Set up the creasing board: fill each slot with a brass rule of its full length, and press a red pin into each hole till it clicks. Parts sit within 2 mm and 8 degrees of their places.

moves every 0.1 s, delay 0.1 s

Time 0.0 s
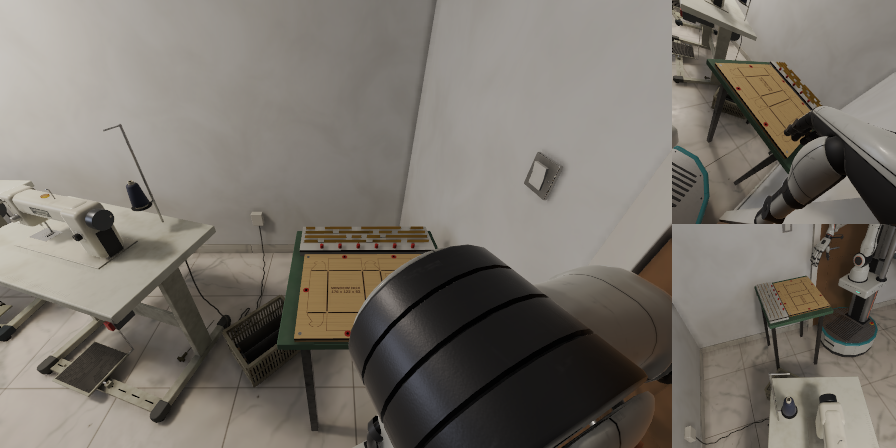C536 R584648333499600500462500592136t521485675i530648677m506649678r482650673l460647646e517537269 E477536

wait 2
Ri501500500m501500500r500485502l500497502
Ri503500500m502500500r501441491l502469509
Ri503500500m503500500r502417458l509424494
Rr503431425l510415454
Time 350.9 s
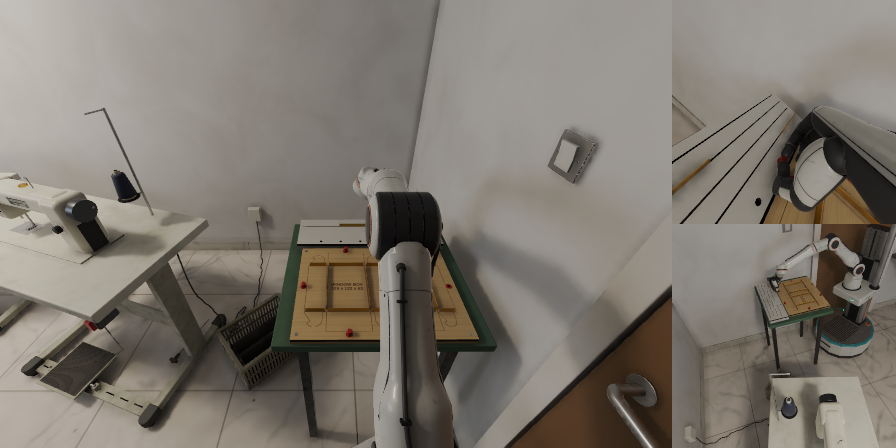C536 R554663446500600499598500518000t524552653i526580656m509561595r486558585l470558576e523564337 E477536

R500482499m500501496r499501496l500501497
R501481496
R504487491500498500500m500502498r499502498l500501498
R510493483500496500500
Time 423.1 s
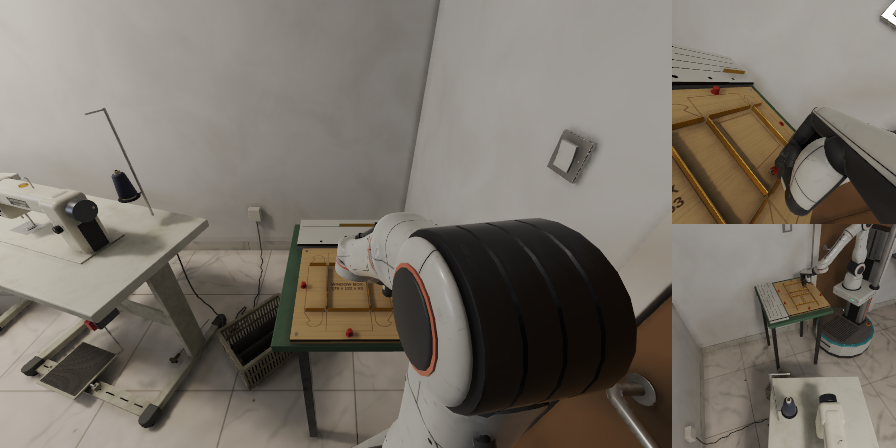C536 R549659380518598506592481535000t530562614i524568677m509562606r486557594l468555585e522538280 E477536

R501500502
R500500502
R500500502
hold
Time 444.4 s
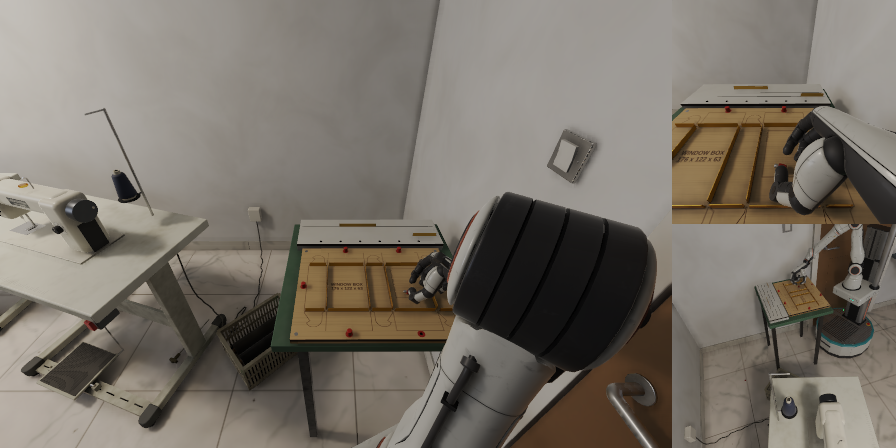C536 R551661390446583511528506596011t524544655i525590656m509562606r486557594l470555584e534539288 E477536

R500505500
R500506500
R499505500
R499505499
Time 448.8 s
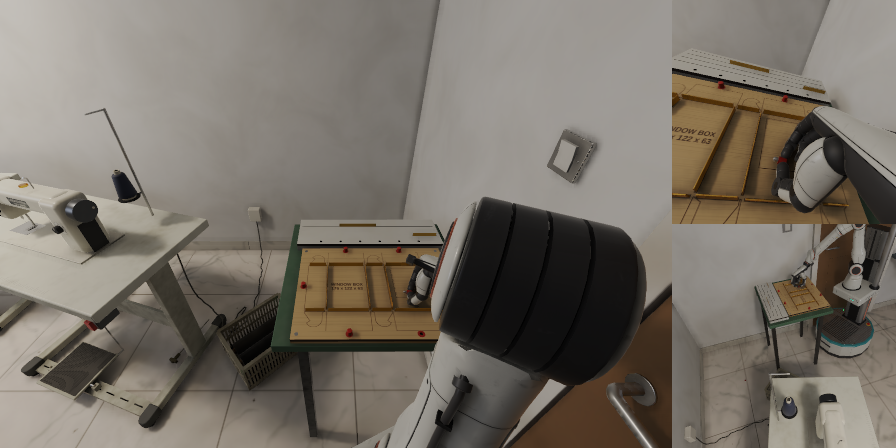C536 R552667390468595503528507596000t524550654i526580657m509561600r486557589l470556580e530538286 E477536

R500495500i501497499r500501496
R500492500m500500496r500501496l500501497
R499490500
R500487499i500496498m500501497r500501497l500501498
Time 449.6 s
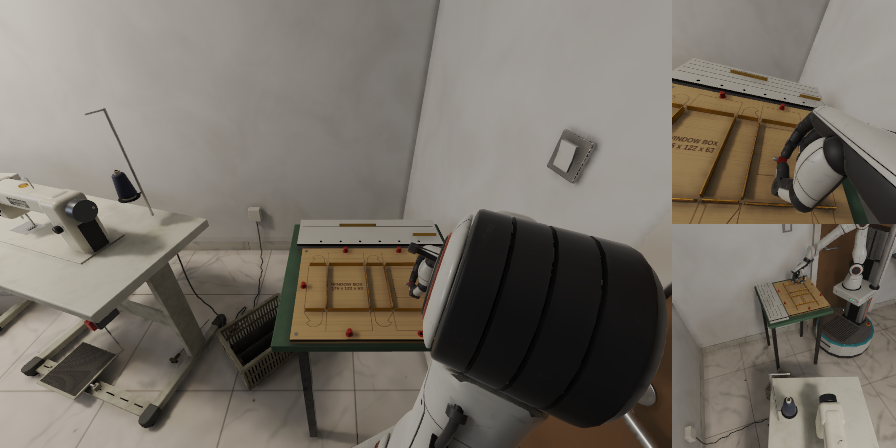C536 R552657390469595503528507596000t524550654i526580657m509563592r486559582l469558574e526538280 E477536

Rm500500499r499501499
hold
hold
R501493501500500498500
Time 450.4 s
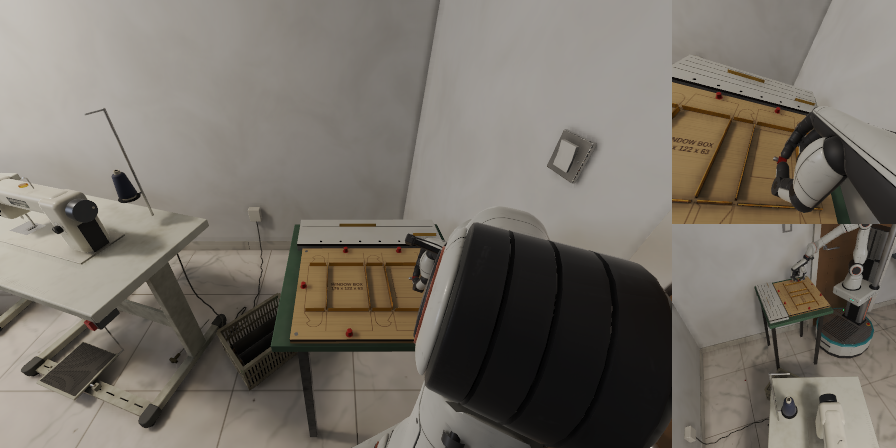C536 R554652390478598501529506596000t524550654i526579657m509563591r486560582l469558574e524537276 E477536

R513497504497500483500
R512500504497500484500
R510500503498500485500
R510500503498499485500
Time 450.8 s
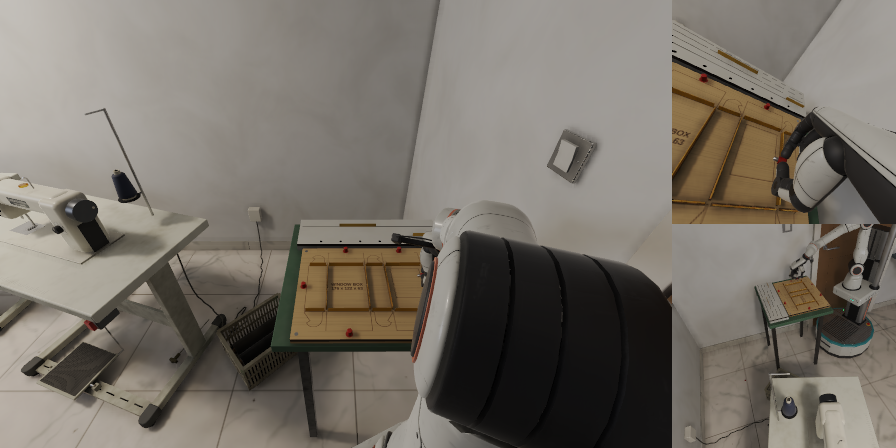C536 R562651392504600496529502596000t524550654i526579657m509563591r486560582l469558574e523537275 E477536

R510500503497499485500
R510500503497500486500
R510501503497500486500
R511502503497500484500
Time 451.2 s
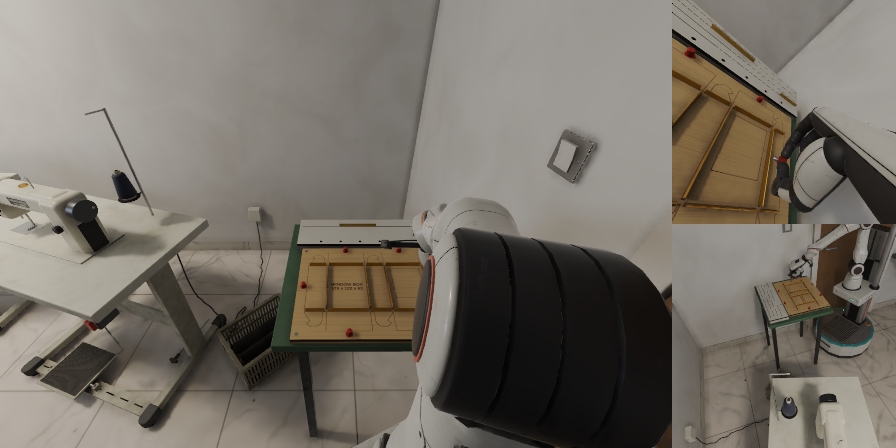C536 R567650393523597493529500596000t524550654i526579657m509563591r486560582l469558574e524537276 E477536

R512502503497500483500
R513501503497499483500
R513503503497499482500
R514506503497500481500
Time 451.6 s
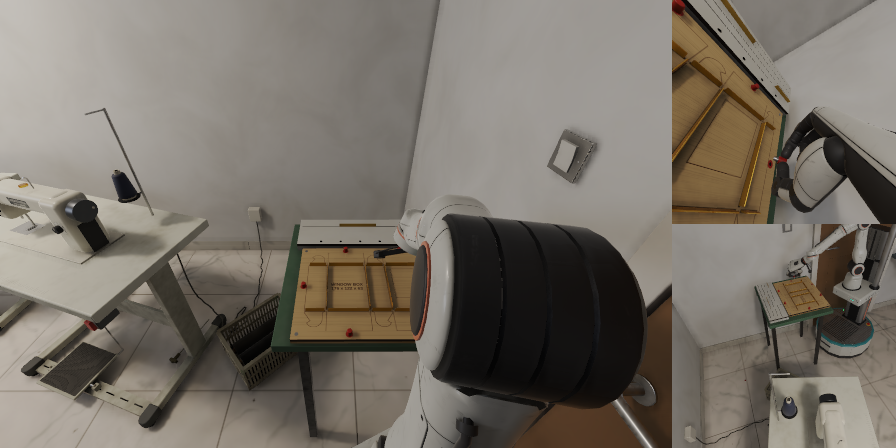C536 R574651395546588490528497596000t524550654i526579657m509563591r485560582l469558574e524538281 E477536

R514510503496500481500
R514513503496500481500
R514514503497500481500
R514514502497499483500
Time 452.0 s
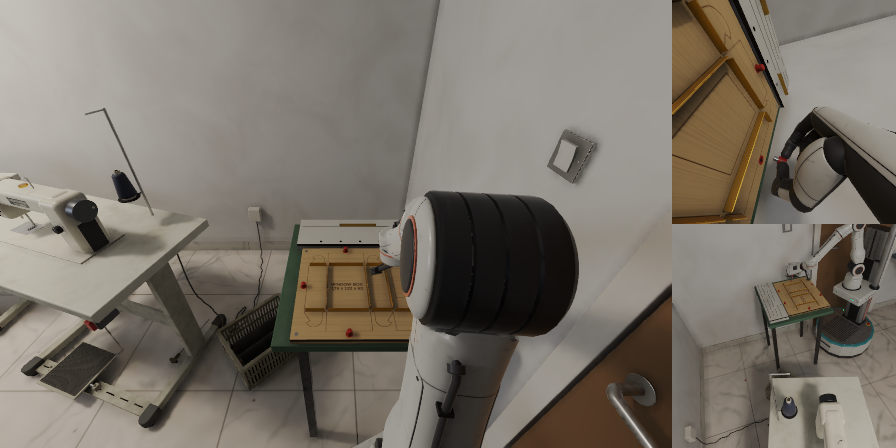C536 R581654397568572486527494596000t525550654i526579657m509563591r485560582l469558574e525539292 E477536

R511512502497499485500
R508509501498500490500
R504505500499500494500
hold
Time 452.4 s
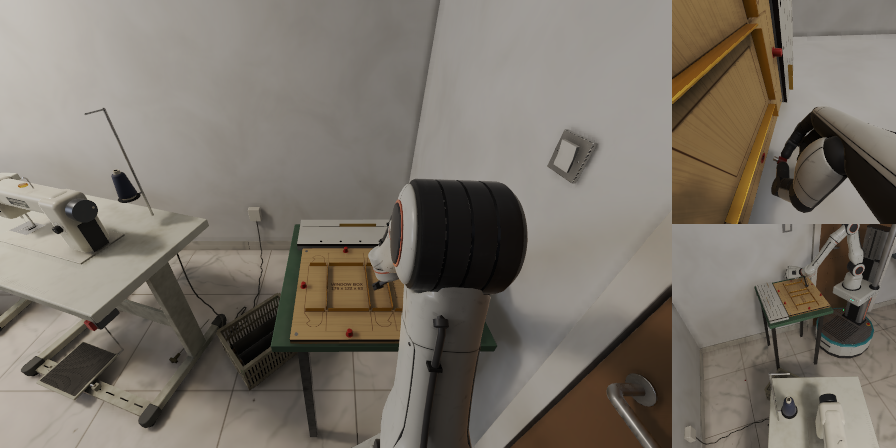C536 R586658398581557484525492597000t525550654i526579657m509563591r485560582l469558574e525543305 E477536

hold
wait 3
R501499498
hold
hold
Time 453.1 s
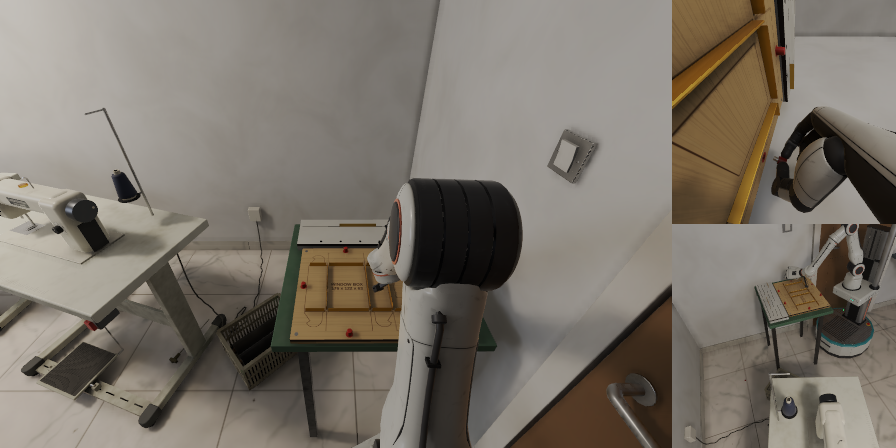C536 R586658398581556484524492597000t525550654i526579657m509563591r485560582l469558574e525543305 E477536

hold
R500501500
R500503500
R501504500
R501505499
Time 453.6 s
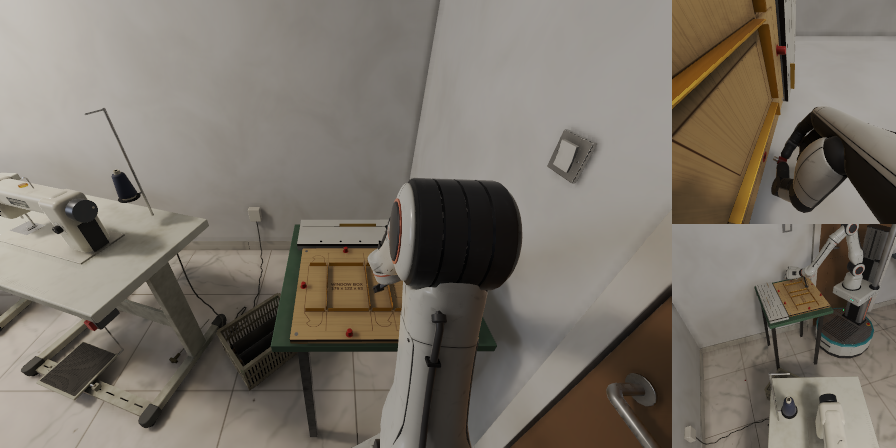C536 R587659398581556484524492597000t525550654i526579657m509563591r485560582l469558574e525543305 E477536

R501505499
R500505499
R500504500
R500503500
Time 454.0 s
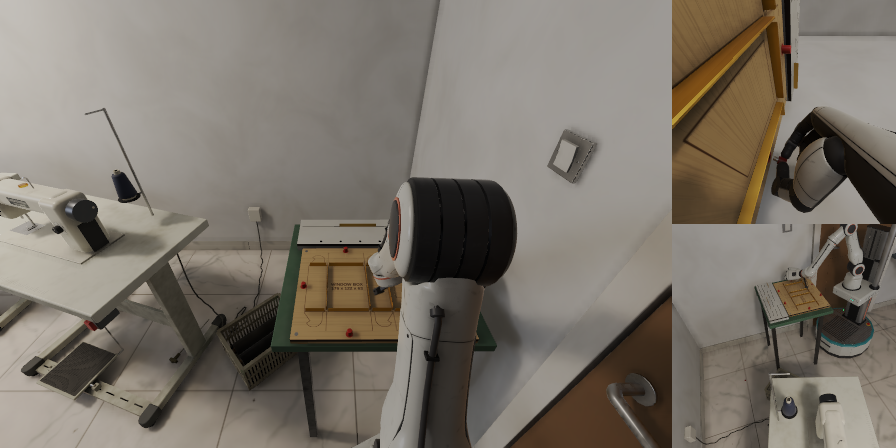C536 R587661397581556484524492597000t525550654i526579657m509563591r485560582l469558574e525544308 E477536

R500502499
R499502499
R499502499
R500499499
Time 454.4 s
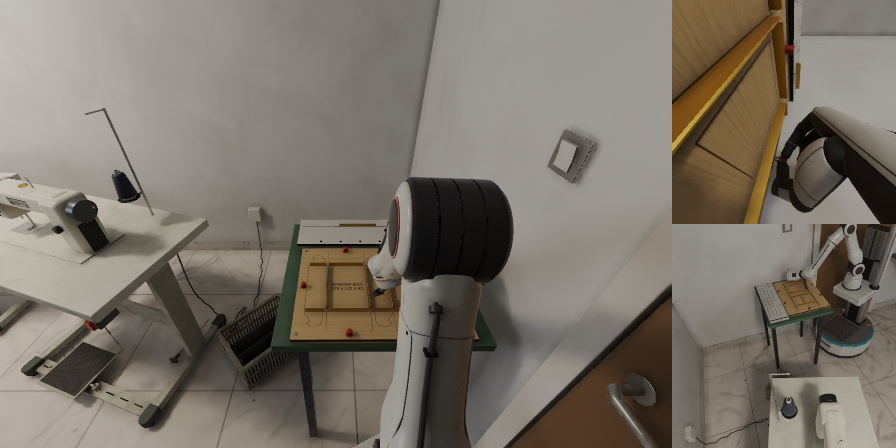C536 R587662398581556484524492597000t524550654i526579657m509563591r485560582l469558574e525545309 E477536

hold
hold
hold
hold
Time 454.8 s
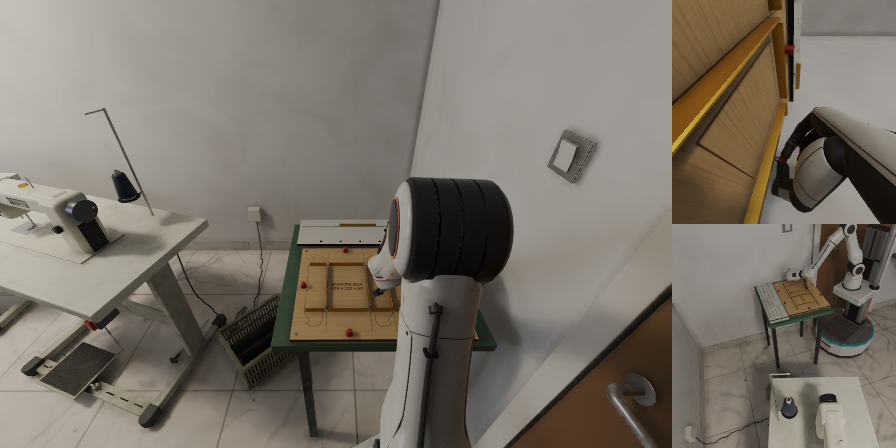C536 R587662398581556484524492597000t524550654i526579657m509563591r485560582l469558574e525545308 E477536

hold
Rt500504499i501495497
R500500500t500506498i501493496
R499501500t501507498i502492496m500501499r500501499l501501499
Rm500501498r500501498
R500501499l500501499
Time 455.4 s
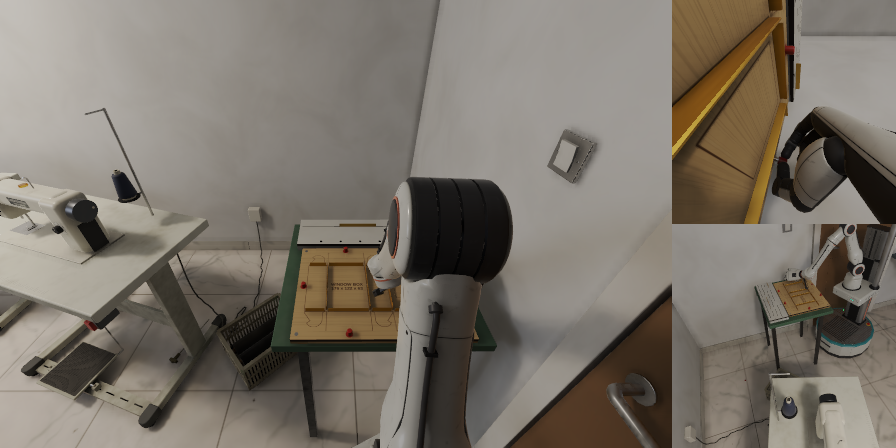C536 R587663398581556484524492597000t524551654i526579656m509564591r486560581l469559573e525545309 E477536

hold
Rr500501499
hold
hold
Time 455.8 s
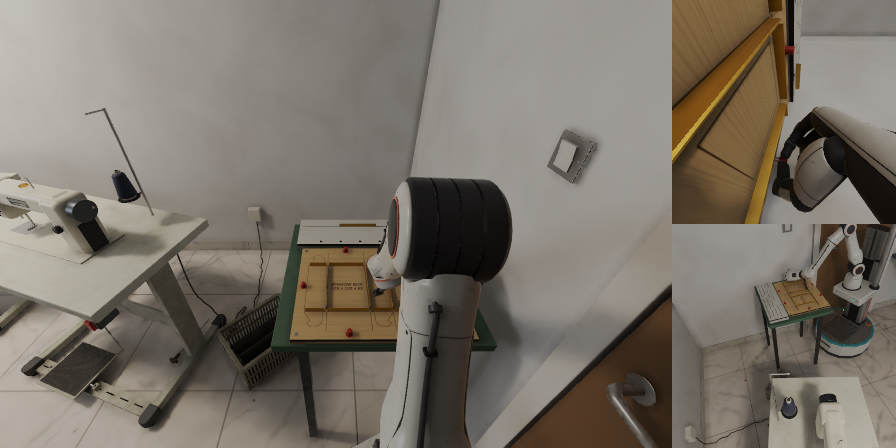C536 R587663398581556484524492597000t524551654i527579656m509564589r486561580l469560573e525545309 E477536

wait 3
R500498499499500499500
R500496498
R499496499
hold
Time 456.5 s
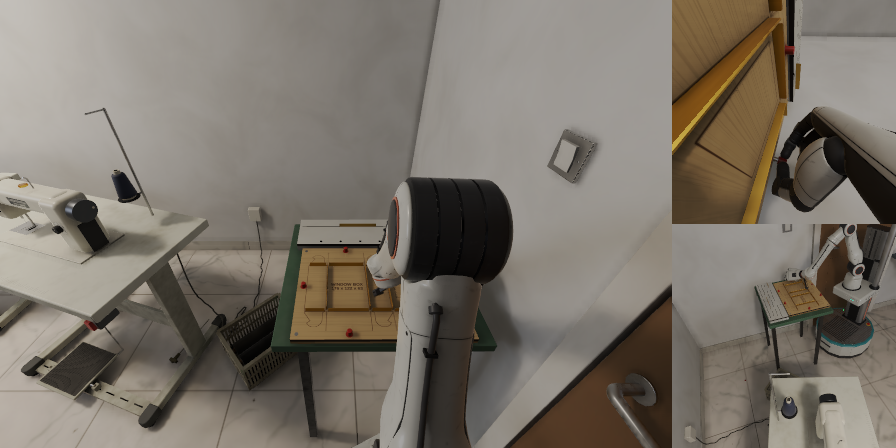C536 R587662397582555484524493597000t524551655i527579656m509564589r486561580l469560573e525545308 E477536

R499498500
hold
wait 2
R500500499
R500501500
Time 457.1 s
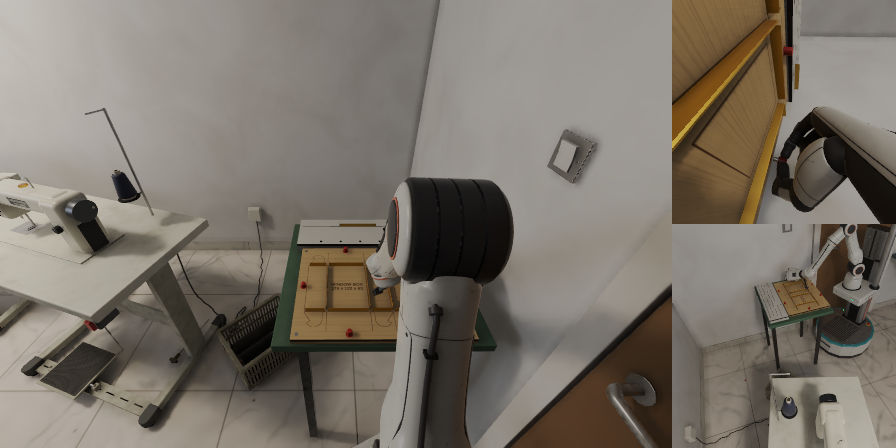C536 R586661398582555484524493597000t524551655i527579656m509564589r486561580l469560573e525544308 E477536

R500502500501500500500t502508497
R500502500
R500502499
R500502499
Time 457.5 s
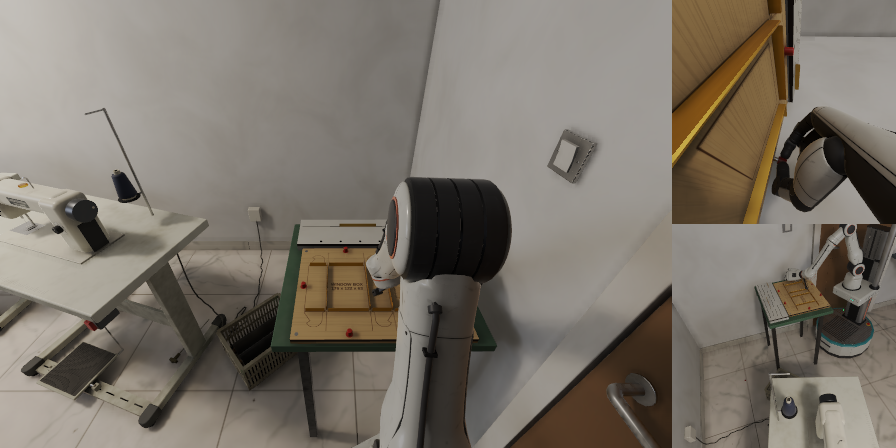C536 R586662398582556484524492597000t524551655i527579656m509564589r486561580l469560573e525545309 E477536

R500502499
hold
R500502500
R500502499
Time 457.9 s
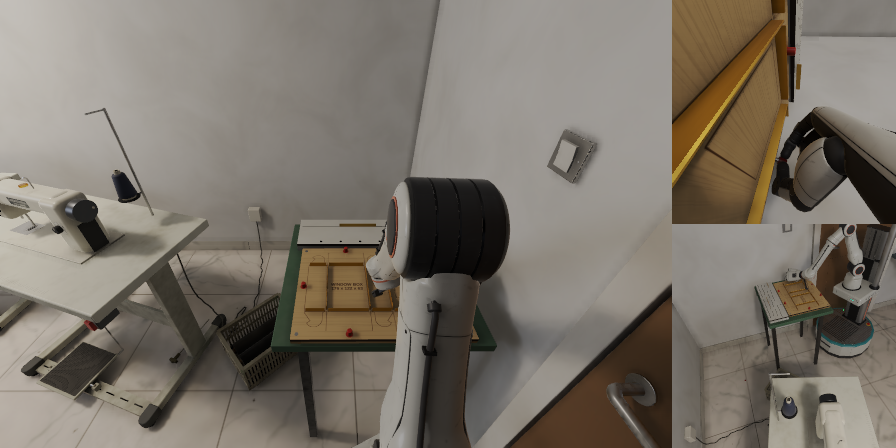C536 R586663398582556484524492597000t524551655i527579656m509564589r486561580l469560573e525545309 E477536

R500499500
hold
hold
hold
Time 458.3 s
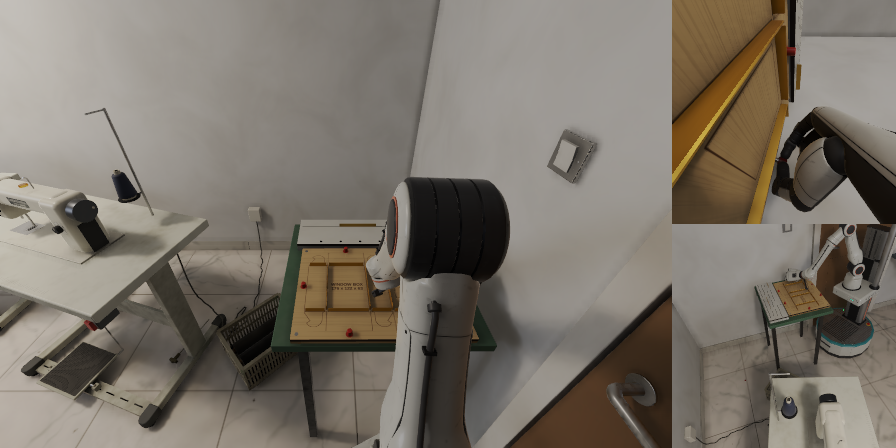C536 R586663398582556484524492597000t524551655i527579656m509564589r486561580l469560573e525545309 E477536

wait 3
R500501499i500494497
hold
R500501499
R500501498
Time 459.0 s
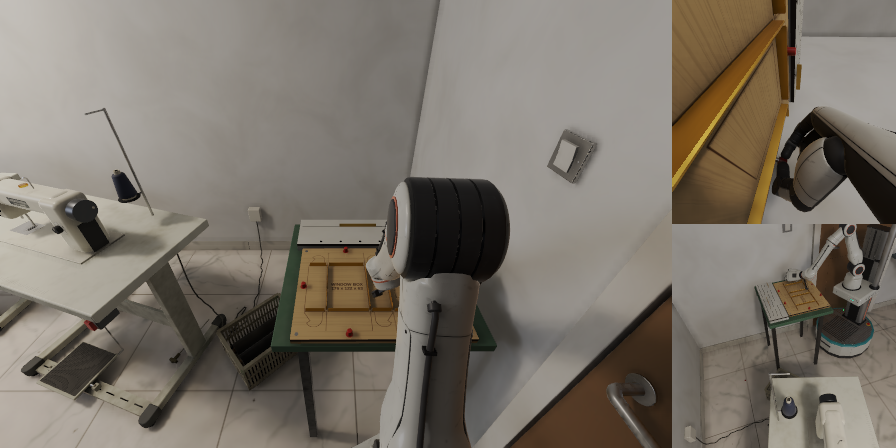C536 R586663398582556484524492597000t524551655i526579656m509564589r486561580l469560573e525545309 E477536

hold
R500501499
hold
R500502499
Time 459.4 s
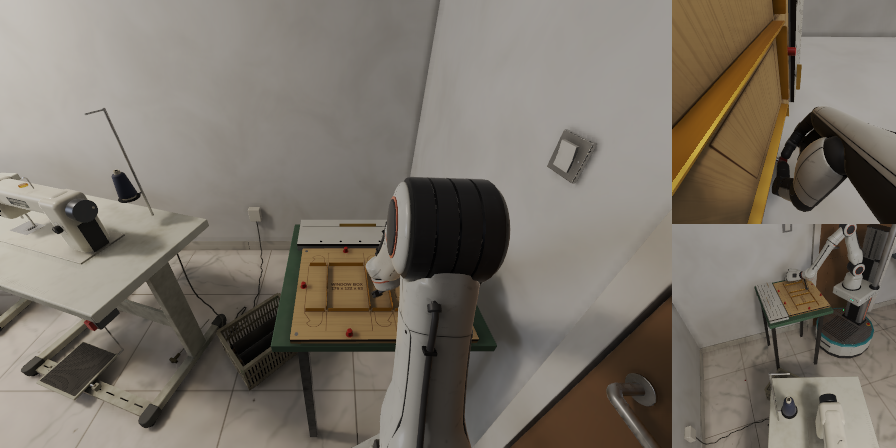C536 R586663397582556484524492597000t524552655i526579657m509564589r486561580l469560573e525545309 E477536

hold
R500501499
hold
hold
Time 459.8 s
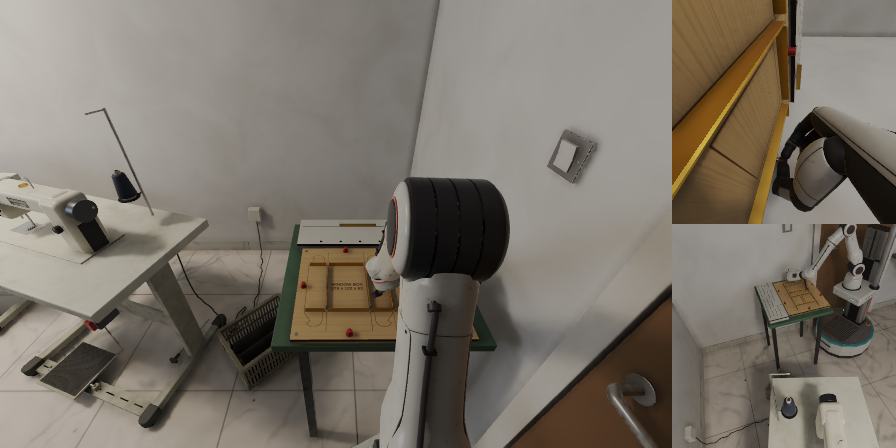C536 R586663397582556484524492597000t524552655i526579657m509564589r486561580l469560573e525545309 E477536

hold
R500502499
R500503499
R500504498
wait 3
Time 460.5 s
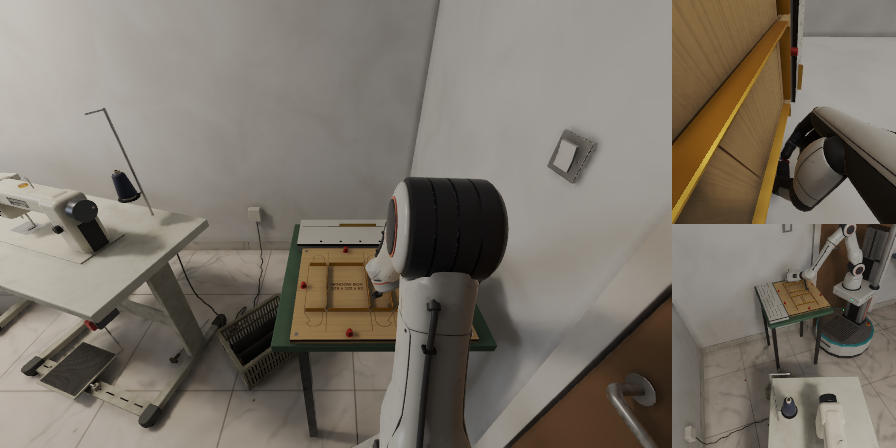C536 R586664397582556484524492597000t524552655i526579657m509564589r486561580l469560573e525545310 E477536

R501501499
R501502499
hold
hold
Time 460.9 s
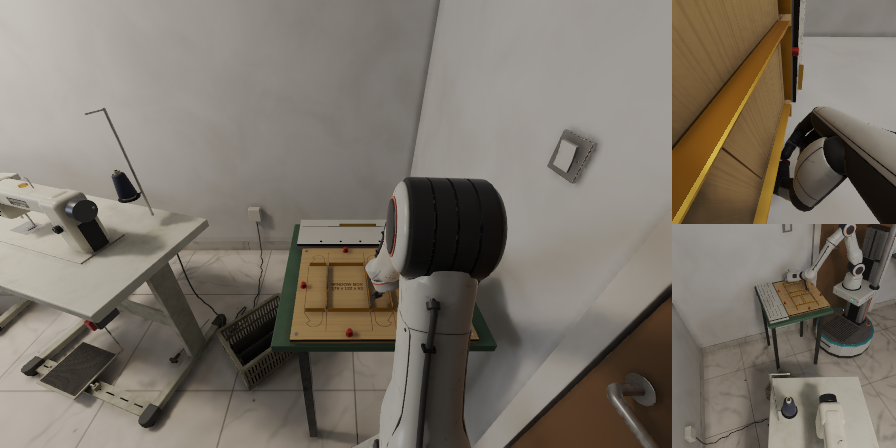C536 R586664397582556484524492597000t525552655i526579657m509564589r486561580l469560573e525545310 E477536

hold
hold
R500500499t502506497i501494497
R500500500t502505497
hold
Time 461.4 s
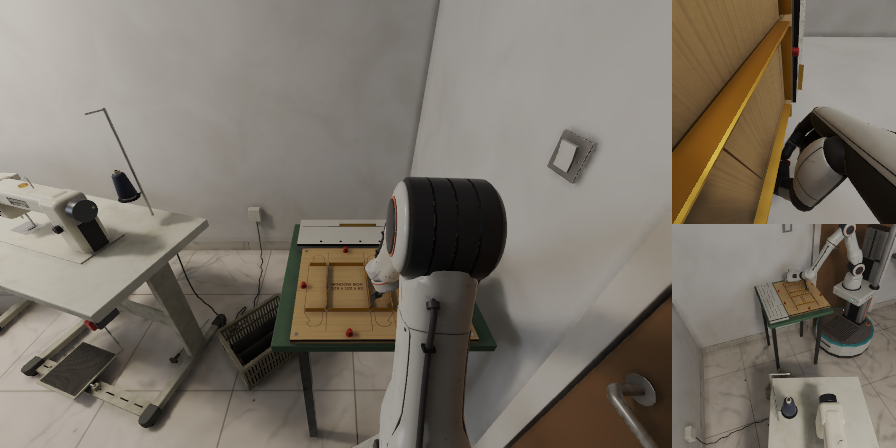C536 R586664397582556484524492597000t525552655i526579657m509564589r486561580l469560573e525545310 E477536

R499500500t501505498
R499500501i501495498
hold
Rt501504499i501497499
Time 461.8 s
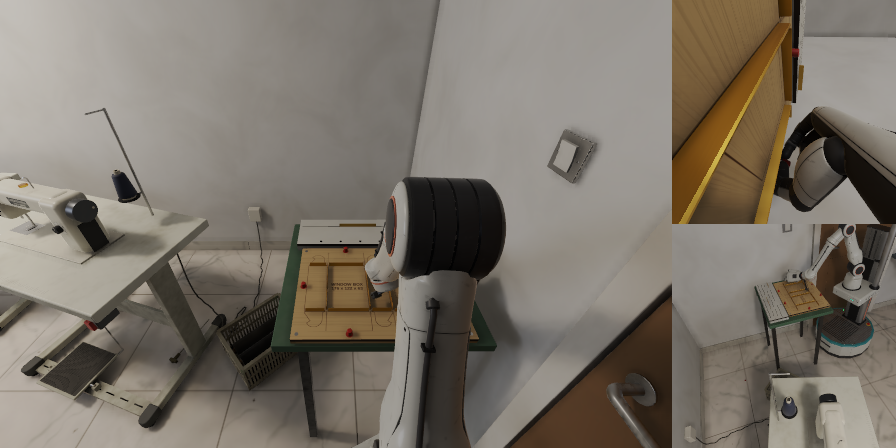C536 R586664398582556484524492597000t525551655i526579657m509564589r486561580l469560573e525546310 E477536

R500500500t501504498
Rt501505498i500496498
hold
R500500500
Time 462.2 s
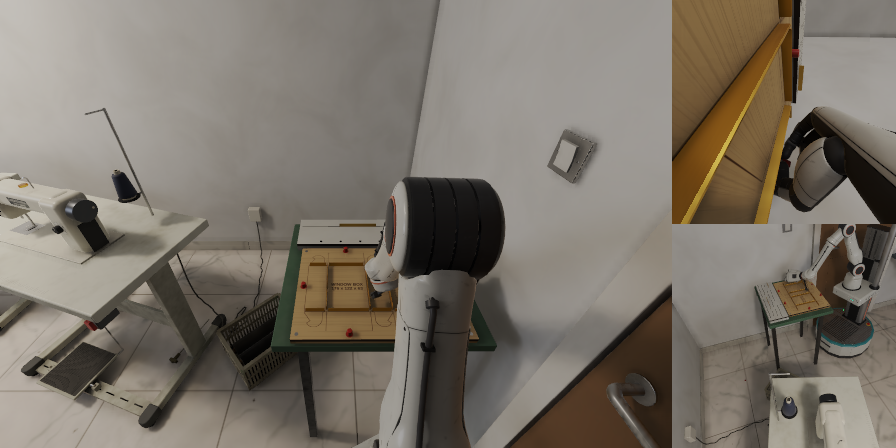C536 R585665398582556484524492597000t525551655i526579657m509564589r486561580l469560573e525546311 E477536

hold
hold
Ri501496498
Rt501504498i501497498
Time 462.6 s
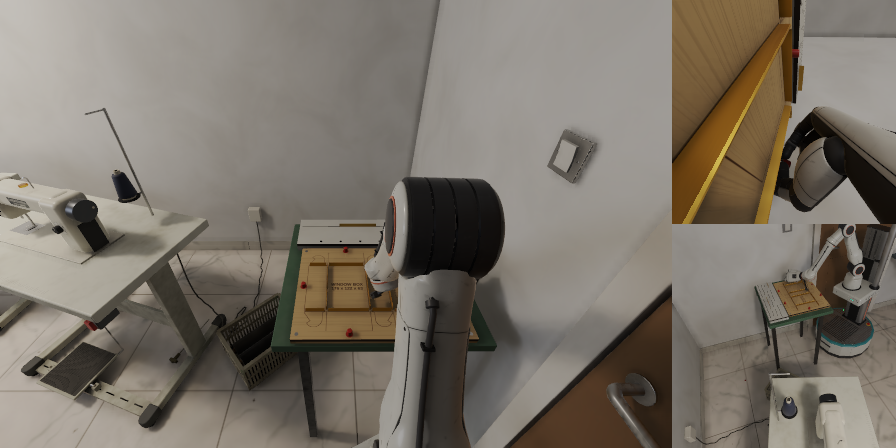C536 R585665398582556484524492597000t525551655i526579657m509564589r486561580l469560573e525546311 E477536

Rt501503499i500498499m500499502r500499501l501499501
R500499499t501502499m500499503r500499503l501498502
Rm500499505r500498504l501498503
R500498499t500502499i500499499m500499505r500499504l501499504
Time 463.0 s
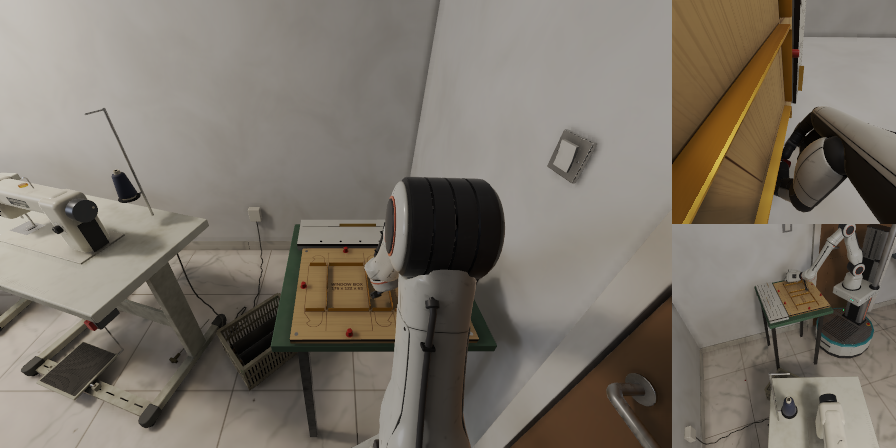C536 R585664398582556484524492597000t525551655i526579657m509563592r486560582l469558574e525546310 E477536

R499498500m500499505r500499504
R499498500t500501499l501499503
R500497499m500500503r500499502
Rt500501500r500499502l501499502
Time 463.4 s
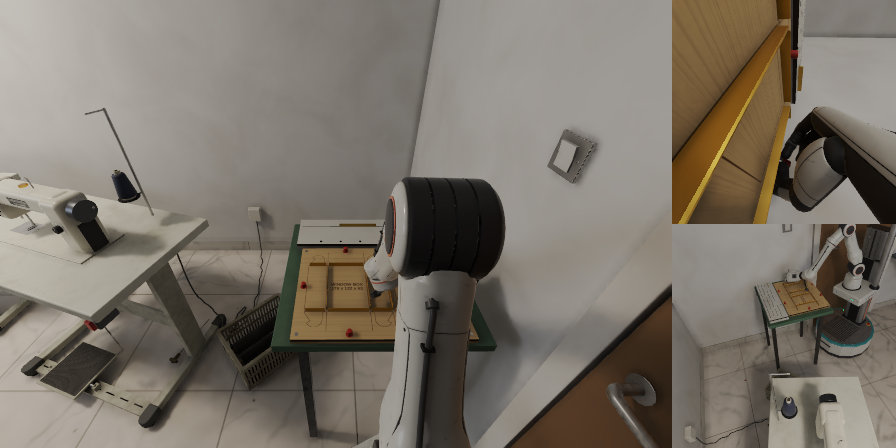C536 R585664398582556484524492597000t525551654i526580657m509562597r486559586l469557578e525545310 E477536

R500498499m500500502
Rr500500502
R500498500m499500502l500500501
hold
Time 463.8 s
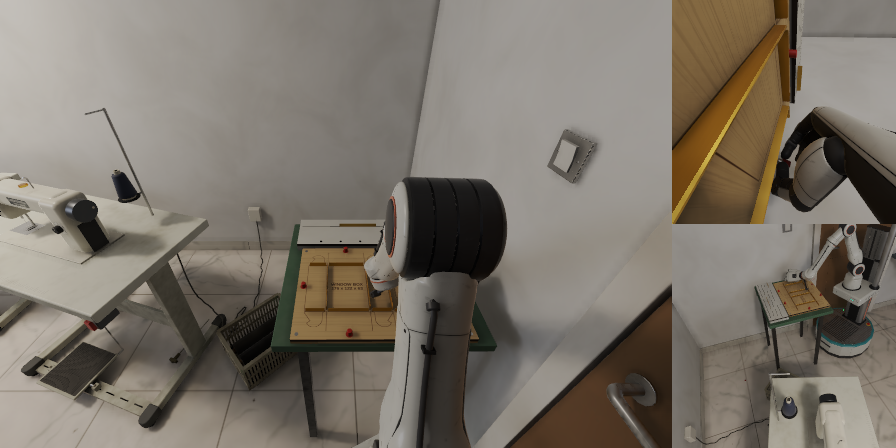C536 R585663398582556484524492597000t525551655i526580657m509561599r486558588l470556580e525545310 E477536

R500499499
hold
hold
R499497499t500502499i501498499m500501499r500500499
R497493499i501497499m500501498r500500498l501501499
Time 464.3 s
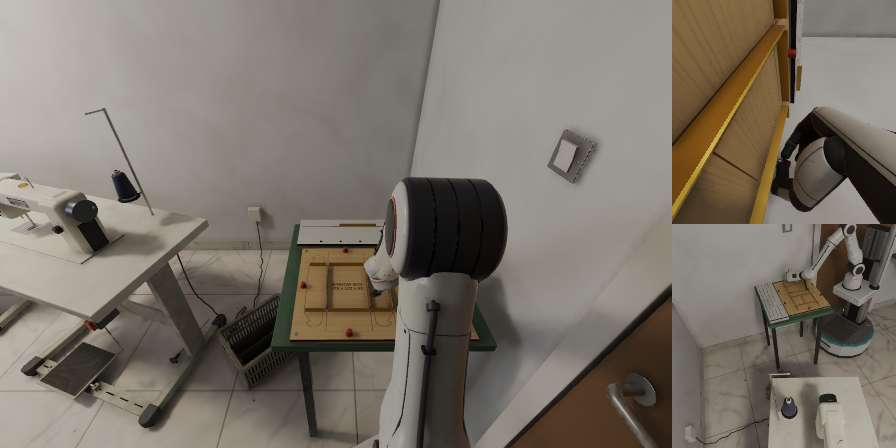C536 R585663398582556484524492597000t525551655i526580657m509561600r486558589l469556580e525545309 E477536

R492488499l501501498
R487486499i500497499m500500498r499500498
R478486500
R469487500
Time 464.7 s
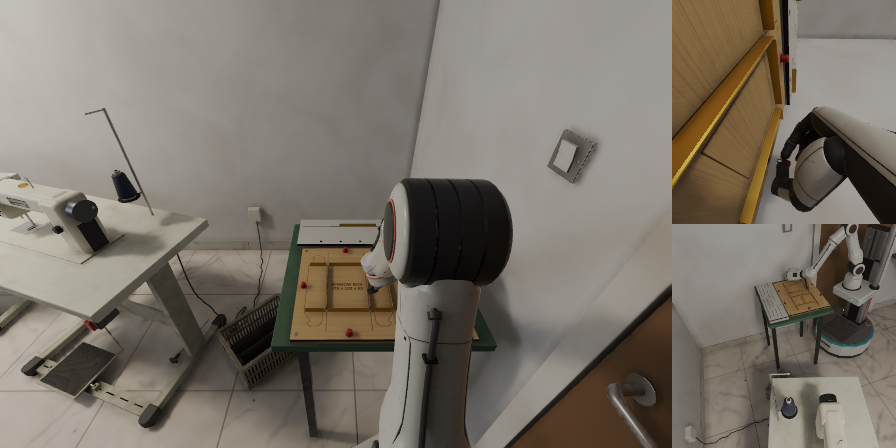C536 R581658397582556484524492597000t525551655i526579657m509562598r486558587l470557579e522543305 E477536

R461491500
R460495499499501501500
R470498499499500503500
R483500500500499505500
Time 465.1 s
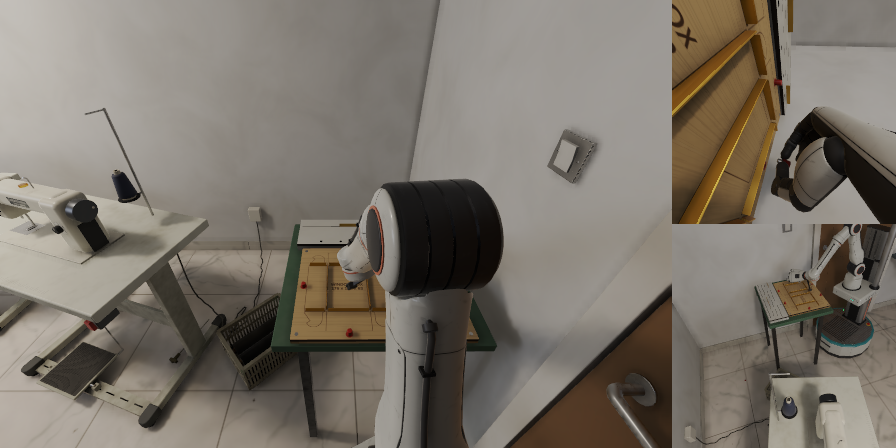C536 R564655397581556484524492597000t525551655i526579657m509562597r485558587l470557579e518542302 E477536

R485500500500498509500
R479499499500497513500
R473498499501496516500
R470498500501495518500
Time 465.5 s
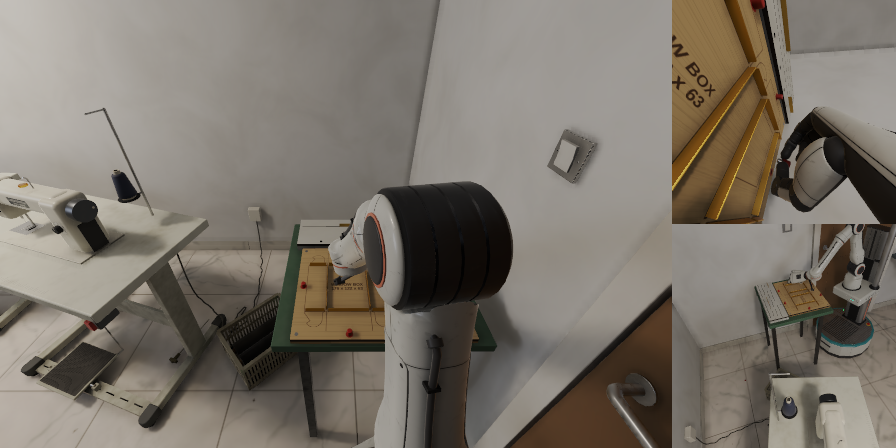C536 R555655397573567488521495598000t525551655i526579657m509562597r485558587l470557579e519540295 E477536

R471497500500495518500
R470497500500495519500
R470497501501496519500
R471497501501496519500
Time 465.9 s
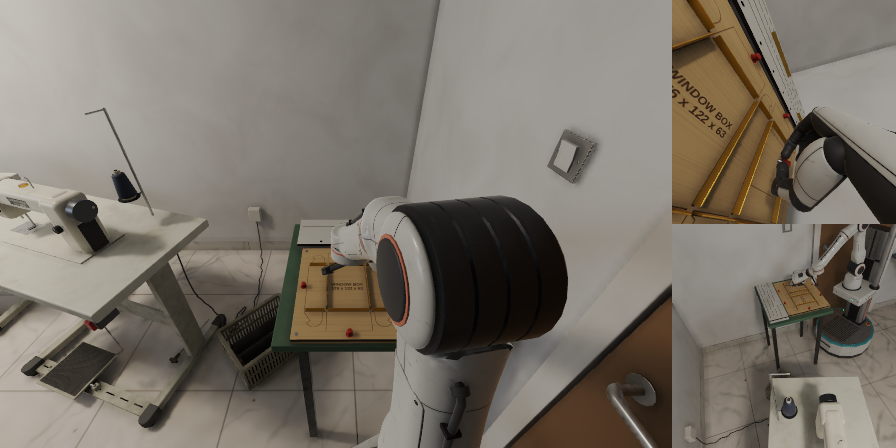C536 R543656398556582492515499599000t525551655i526579657m509562597r485558587l470557579e520538287 E477536

R472497501501495519500
R472498500500495519500
R471498500500495519500
R472498501501496519500
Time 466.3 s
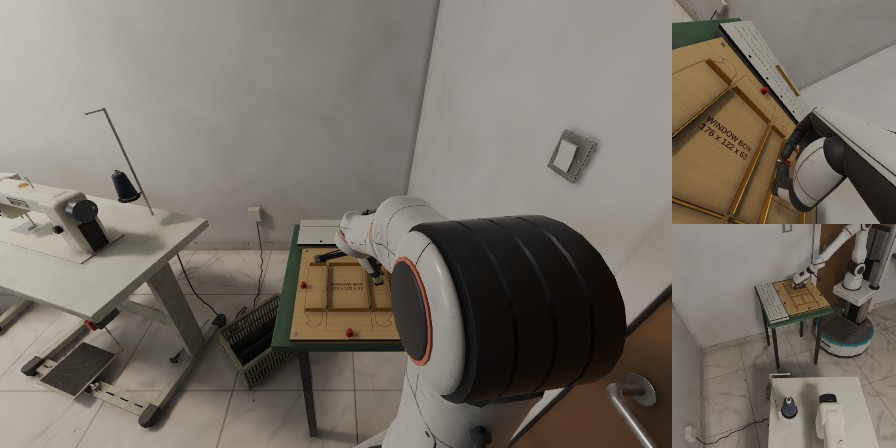C536 R528656398532595495508502600000t525551655i526579657m509562597r485558587l470557579e522538280 E477536

R475498501501496517500
R478499501501496515500
R478500501500496515500
R479500501500497514500
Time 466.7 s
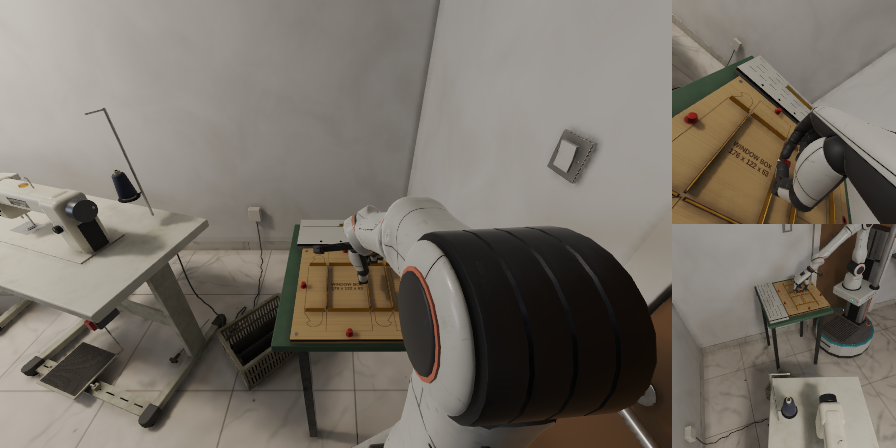C536 R514655399506600497500503600000t525551655i526579657m509562597r485558587l470557579e523537278 E477536

R480500501501497513500
R481501500500497513500
R481503500500497513500
R482505501501497512500
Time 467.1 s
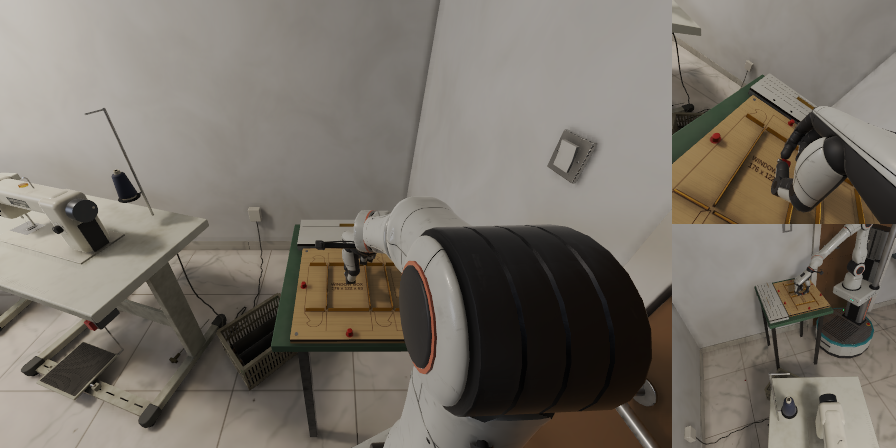C536 R505655399490599497496502600000t525551655i526579657m509562597r485558587l470557579e523537279 E477536

R486509501501498510500
R490511501500499507500
R495512500500499504500
R498510499
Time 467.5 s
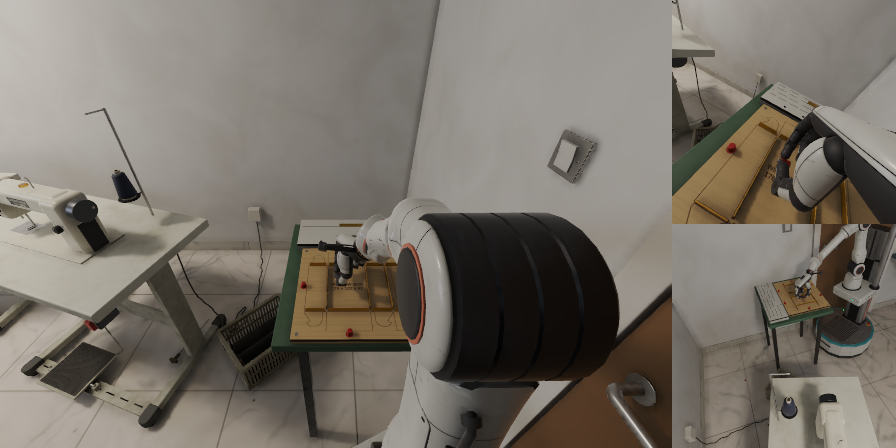C536 R498659400476597497492501600000t525551655i526579657m509562597r485558587l470557579e523538285 E477536

R500508499
R500505499
hold
hold
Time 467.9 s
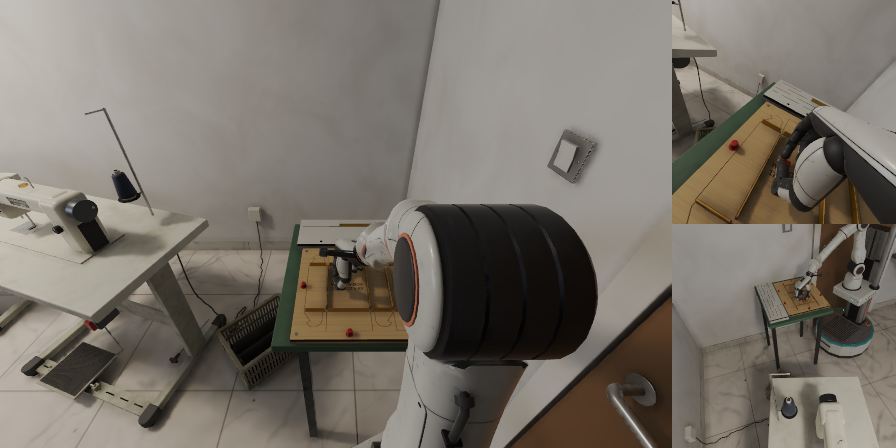C536 R498663400476597497491501600000t525551655i526579657m509562597r485558587l470557579e523538286 E477536

hold
hold
hold
R500499500
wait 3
R501501500
R501504500
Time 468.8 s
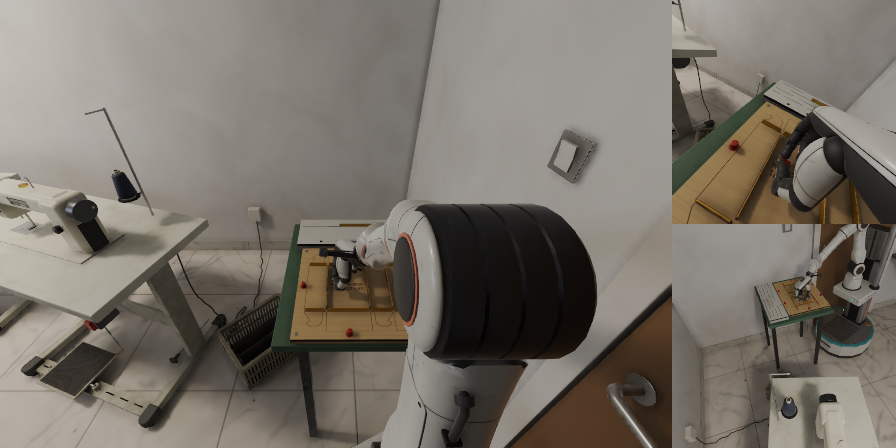C536 R498663400475597497492501600000t525551655i526579657m509562597r485558587l470557579e523538286 E477536

R501505499
R500505499
R500503500
R500502500t499502499l500500499
